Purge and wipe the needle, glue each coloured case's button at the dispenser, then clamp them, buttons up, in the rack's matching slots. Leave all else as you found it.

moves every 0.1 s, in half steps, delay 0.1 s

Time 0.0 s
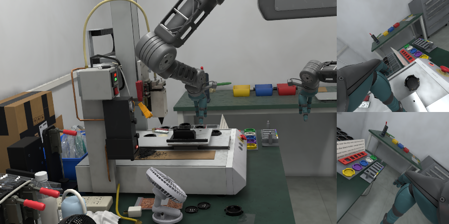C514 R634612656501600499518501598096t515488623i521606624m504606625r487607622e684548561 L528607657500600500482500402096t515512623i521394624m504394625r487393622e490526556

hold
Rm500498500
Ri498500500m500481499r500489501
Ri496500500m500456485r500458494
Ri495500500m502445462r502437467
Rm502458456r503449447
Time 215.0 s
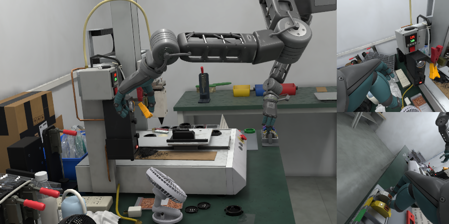C514 R606640701475597497485493401002t515534624i516558626m507544567r490542559e659520756 L475564533505595532599500486060t515491625i521416625m505416625r487415622e583523532

Rt500502499i500497499
Rt501500500i500501500
Rt501498500i500502500
Rt501497500i500503500
Rt500498500
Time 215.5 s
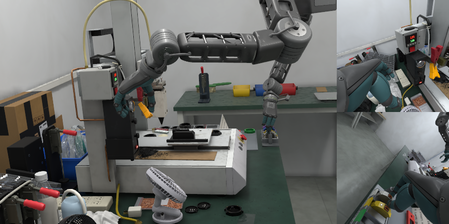C514 R606640701476597497484493401004t516533624i516559626m507544567r490542559e659520756 L475564533505595532599500486060t515491625i521416625m505416625r487415622e583523532

hold
R500496498t500497500
R500488498i499503500
R500478500t500497500
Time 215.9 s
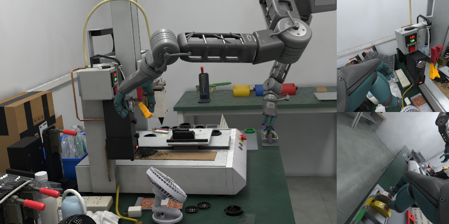C514 R606640701476597497484493401005t516532624i516559625m507544567r490542559e659520757 L475564533505595532599500486060t515491625i521416625m505416625r487415622e583523532

R500472502t500500501i499504500m500500501r500500501
R502476502t500502500i500502500m500499503r500499504
R500482500m500499505r500499505
R500490500t499501500m500499505r500499505
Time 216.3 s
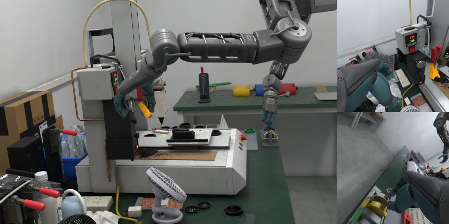C514 R606635701476597497484493401007t516531624i515563625m507544569r490541561e659516759 L475564533505595532599500486060t515491625i521416625m505416625r487415622e583523532

Rr500499503
R502498500m500500502r500499502
Rm500500502
hold
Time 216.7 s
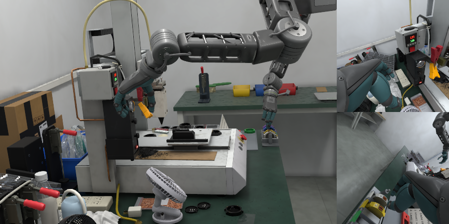C514 R606634701476597497485493401007t515531624i516563625m507543573r490540565e659515760 L475564533505595532599500486060t515491625i521416625m505416625r487415622e583523532

hold
R496490510500510496500t500492500i499507500
R494480520498518492500t500480500i499519500
R490474532496526488500t500478500i499521500
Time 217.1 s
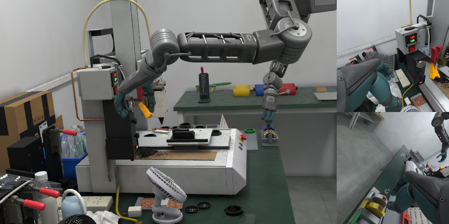C514 R605632703478597498478493403018t515524624i515570625m507543574r490540566e659513761 L475564533505595532599500486060t515491625i521416625m505416625r487415622e583523532

R490474534494532486500i500515500
R488480540492534486500
R486488540490534488500
R488496542490534488500
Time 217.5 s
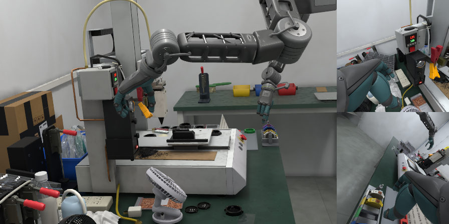C514 R604628711487599497456491411041t515508624i515585625m507543574r490540566e662509763 L475564533505595532599500486060t515491625i521416625m505416625r487415622e583523532

R488498540490534488500
R488500542488534490500
R486500542488536490500
R488500542488536490500
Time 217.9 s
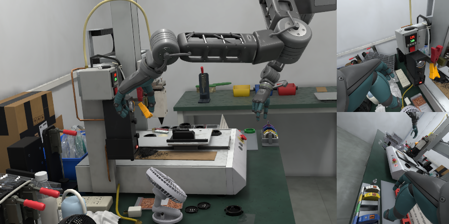C514 R602628719493599491434488425041t515508624i515585625m507543574r490540566e666510763 L475564533505595532599500486060t515491625i521416625m505416625r487415622e583523532

R488500542488534490500
R488500544488534490500
R488500542488534488500
R488500542488534488500
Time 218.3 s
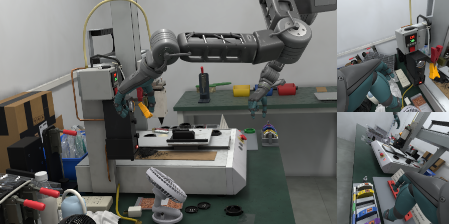C514 R600627727497599483417488445041t515508624i515585625m507543574r490540566e668510762 L475564533505595532599500486060t515491625i521416625m505416625r487415622e583523532

R488500542488534490500
R490500542490534490500
R488500542490534488500
R488502542488534488500
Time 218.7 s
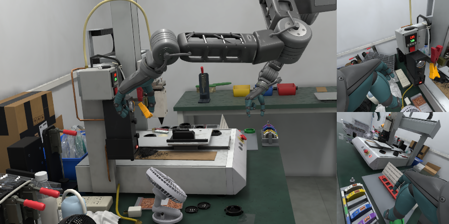C514 R598627736500597476406492467041t515508624i515585625m507543574r490540566e669509762 L475564533505595532599500486060t515491625i521416625m505416625r487415622e583523532

R490504542488534490500
R492508540488534490500
R490514538488532492500
R490526532488530492500
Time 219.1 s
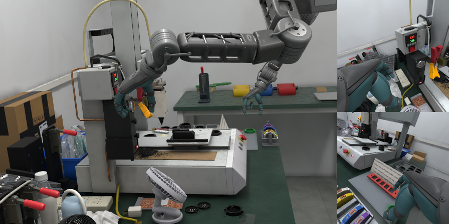C514 R596629744499594467400496491041t515508624i515585625m507543574r490540566e668510762 L475564533505595532599500486060t515491625i521416625m505416625r487415622e583523532

R494538528490530494500
R494556524490528496500
R498568518490526498500
R498560510492520500500
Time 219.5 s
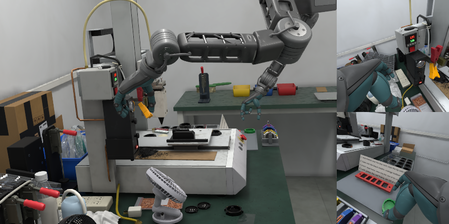C514 R595639749495591460401500511041t515508624i515585625m507543574r490540566e665520756 L475564533505595532599500486060t515491625i521416625m505416625r487415622e583523532

R500542506496512500500
R500520504500506500500
R498508502
hold
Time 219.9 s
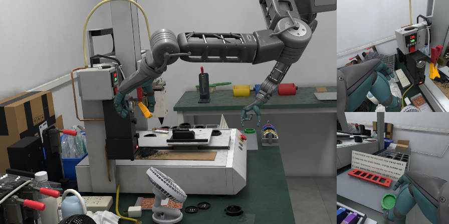C514 R594645749493591458402500517041t515508624i515585625m507543574r490540566e663525752 L475564533505595532599500486060t515491625i521416625m505416625r487415622e583523532

R500500500500500500500
hold
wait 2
R498508504t500503500i500499500
R498518508t501507500i501495500m500500498r500500499
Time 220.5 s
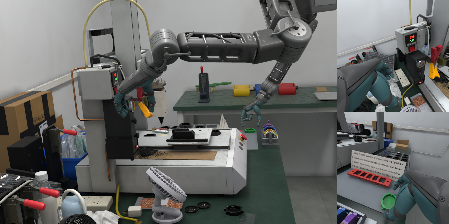C514 R594645750493591458402500517041t515509624i515585625m507543574r490540566e662525752 L475564533505595532599500486060t515491625i521416625m505416625r487415622e583523532

R498526506t500502500i501500500m499500500r500500501
R498528502500498500500i500499500
R500522500r500500501
R500516502i499500500
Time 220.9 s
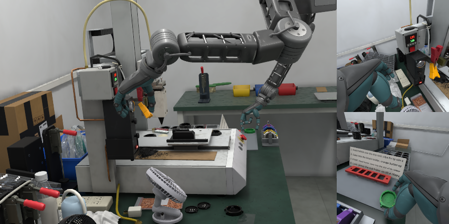C514 R594650750493590458401500517037t515511624i515583625m506543574r490540566e657529748 L475564533505595532599500486060t515491625i521416625m505416625r487415622e583523532

hold
hold
hold
Rt500505500i500495500
hold
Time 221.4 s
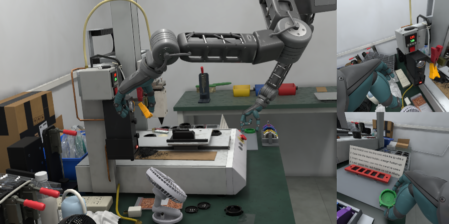C514 R594651751493591458401500516036t515511624i515582626m506543574r490540566e656530747 L475564533505595532599500486060t515491625i521416625m505416625r487415622e583523532

hold
Rt501501500i500498500
Rt500506500i500493500m501500498r500500498
Rt501510499i501489499m501500497r500500497
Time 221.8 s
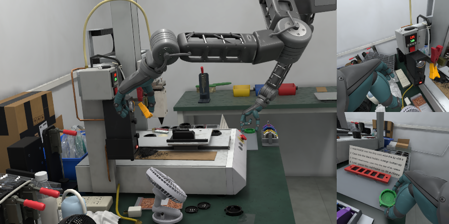C514 R594651751493591458401500517034t515513624i515582626m506543574r490540566e656530747 L475564533505595532599500486060t515491625i521416625m505416625r487415622e583523532

R502496498t501511499i501488499r500500497
R504484498t501511499i501487499m500500497r500500497
R500462498506502498500m500500497r500500497
R496438500514502498500m500500497r500500497
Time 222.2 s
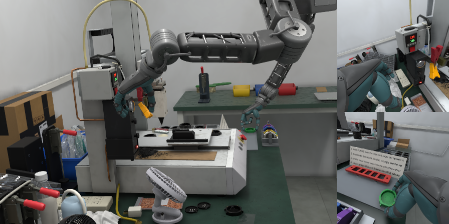C514 R594648751493591460401500517033t515514625i516580626m507543570r490540562e660527750 L475564533505595532599500486060t515491625i521416625m505416625r487415622e583523532

R494420498524502496500t500512498m500500497r500500497
R494406496532504496500
R490400492536504494500m500500497r500501497
R486402490536504494500
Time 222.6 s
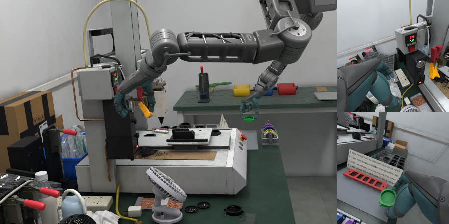C514 R593630751496598480402500520032t515514624i516580626m507543567r490540559e674512759 L475564533505595532599500485060t515491625i521416625m505416625r487415622e583523532

R476408492538504494500t501511499m500500497r500501498
R474416492538506492500
R470420492538506492500m500501498r500501499e492474516
R466424492538504490500
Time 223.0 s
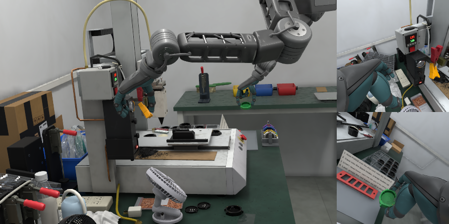C514 R588612750501600506403500523033t515514624i516580626m507544564r490542557e676504763 L475564533505595532599500486060t515491625i521416625m505416625r487415622e583523532

R462428494538504490500
R462432492538504490500t501512499i500488498m500501499r500501499
R462430494538506492500
R460430494538506492500
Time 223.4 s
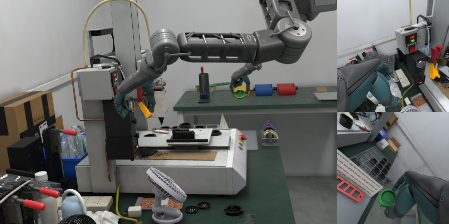C514 R581597750509594532404500526034t515514624i515580625m507545562r490543556e671505764 L475564533505595532599500486060t515491625i521416625m505416625r487415622e583523532

R464440496534504492500
R474456496526502492500
R486474500516502496500
hold
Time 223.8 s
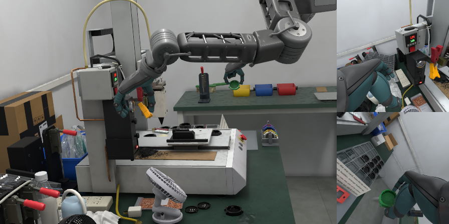C514 R575587750514586549404500528034t515514624i515580625m507545562r490543555e664508764 L475564533505595532599500486060t515491625i521416625m505416625r487415622e583523532

hold
hold
B499502501
B495509503
R500500498 B490519506
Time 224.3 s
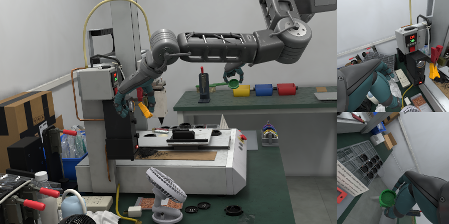C514 R575587750514586550404499528034t515514624i515580625m507545562r490543555e663509762 L475564533505595532599500486060t515491625i521416625m505416625r487415622e583523531

B486530509
B482540512
B477548514
B474555517
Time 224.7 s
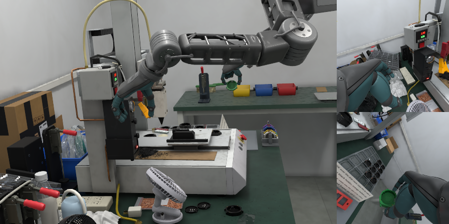C514 R569587735513586550403499526034t515514624i515580625m507545562r490543555e656509747 L475564515504595532599500488060t515491625i521416625m505416625r487415622e584523513

B473560518
B472563519
B473565519
B474565520
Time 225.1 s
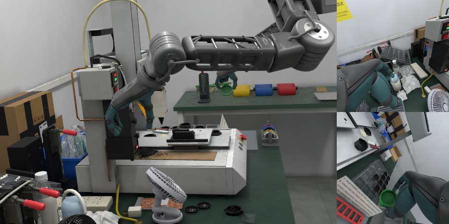C514 R559587705510586550402499521034t515514624i515580625m507545562r490543555e644509721 L477564480502595532600500494060t515491625i521416625m505416625r487415622e584523484

B475563519
B478559518
B482553516
B485545513
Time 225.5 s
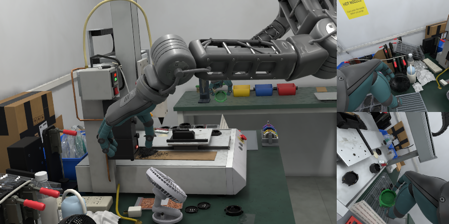C514 R548587674508586551401500516034t515514624i515580625m507545562r490543555e633509697 L478564446501595532600500499060t515491625i521416625m505416625r487415622e585523457

B488536511
Rt500512499i502489499 B491527508
B495516505
hold
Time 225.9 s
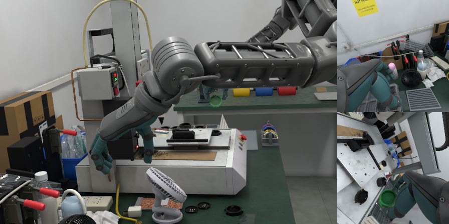C514 R542587658506586551401499513034t515514624i515580625m507545562r490543555e627509685 L479563427500595532600500502060t515491625i521416625m505416625r487415622e586523444

hold
hold
hold
hold
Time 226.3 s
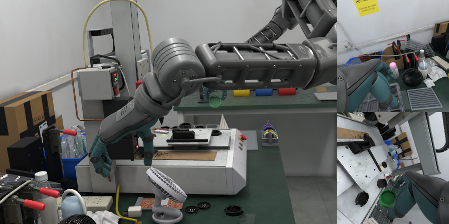C514 R542587658506586551401499513034t514514624i516580625m507545562r490543555e627509685 L479564427500595533600500502060t515491625i521416625m505416625r487415622e586523444

hold
R488504474508500498500
R473508444518502498500
R459514412526502496500
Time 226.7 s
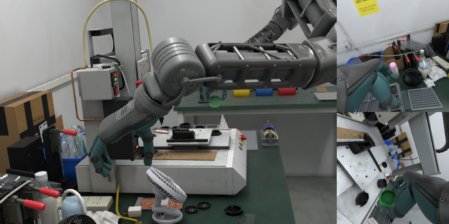C514 R541587655507584554401500513034t514514624i516580625m507545562r490543555e622513682 L479564427500595533600500502060t515491625i521416625m505416625r487415622e586523444

R455516400532504496500e395576419
R453516395536504494500e389570403
R451514395536504494500e395560391
R451516395534502494500e405550379
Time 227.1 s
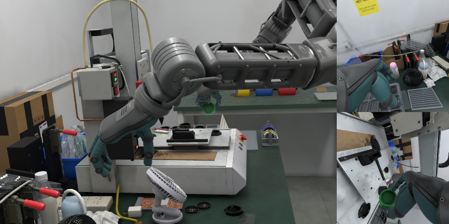C514 R531590636511569571401501515034t514514624i516580625m507545562r490543555e601528663 L479564427500595532600500502060t515491625i521416625m505416625r487415622e586523444

R453518399534502496500e415538373
R453522411532502496500e427526375
R457526428528502496500
R468526460518502498500t502512499
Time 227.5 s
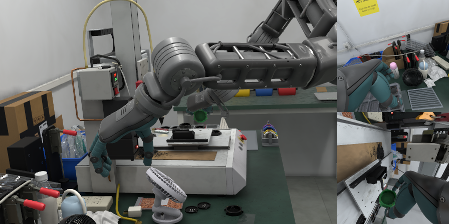C514 R522593617515550585402500518034t514514624i516580625m507545562r490543555e585534638 L479564427500595532600500502060t515491625i521416625m505416625r487415622e586523444

R480522486510500498500
R490514504
hold
hold
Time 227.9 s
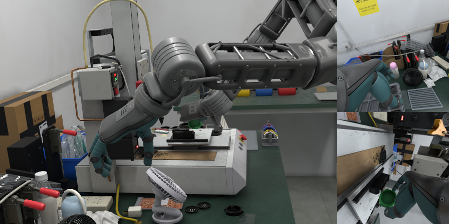C514 R518597614516544588402501518034t515514624i516580625m507545562r490543555e583534632 L479564427500595532600500502060t515491625i521416625m505416625r487415622e586523444

hold
hold
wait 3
R500498500
hold
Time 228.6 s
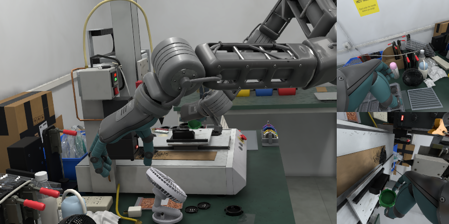C514 R518597614516545588402501518034t515514624i516580625m507545562r490543555e583534632 L479564427500595532600500502060t515491625i521416625m505416625r487415622e586523444

hold
hold
R500502500504500500500
R498506500508500502500
R498510498508500502500
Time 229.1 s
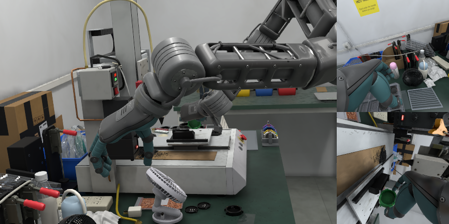C514 R518597614516542589402500518034t515514624i516580625m507545562r490543555e583534631 L479564427500595532600500502060t515491625i521416625m505416625r487415622e586523444

R498510498
R498506496
R498502494
R496500488
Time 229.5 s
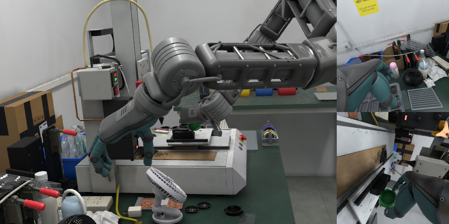C514 R517598613516541590402499518034t515514625i516580625m507545562r490543555e583535629 L479564427500595532600500502060t515491625i521416625m505416625r487415622e586523444

R494500492
R490500498
R488500502
R488500502
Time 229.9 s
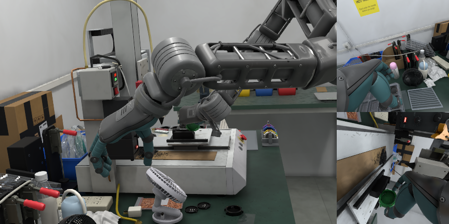C514 R515598612516541590402499518034t515514624i516580625m507545562r490543555e582535627 L479564427500595532600500502060t515491625i521416625m505416625r487415622e586523444

R488500502
R488502504
R486502502
R486500502e502502492
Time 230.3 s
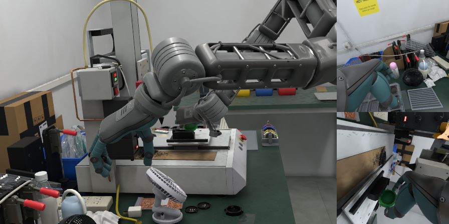C514 R513598613516541590402499518034t515514624i516580625m507545562r490543555e581534626 L479564427500595532600500502060t515491625i521416625m505416625r487415622e586523444

R488500502e504504492
R490502502e504504492
R490502502e502504492
R488504504e502504492
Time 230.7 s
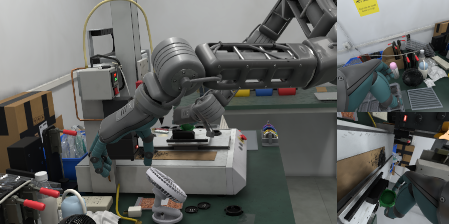C514 R511599614516541590402499518034t515514624i516580625m507545562r490543555e581535624 L479564427500595532600500502060t515491625i521416625m505416625r487415622e586522444

R488504504e502502492
R488504504e502502490
R490504502e502502490
R490506502e500502490
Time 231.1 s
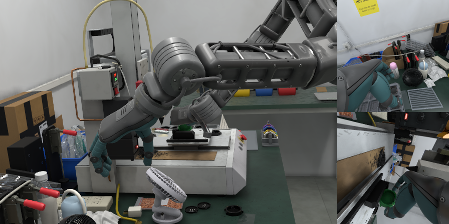C514 R508600614516541590402499518034t515514624i516580625m507545562r490543555e582535622 L479564427500595532600500502060t515491625i521416625m505416625r487415622e586522444

R492506502
R492508504
R494510502
R498512500
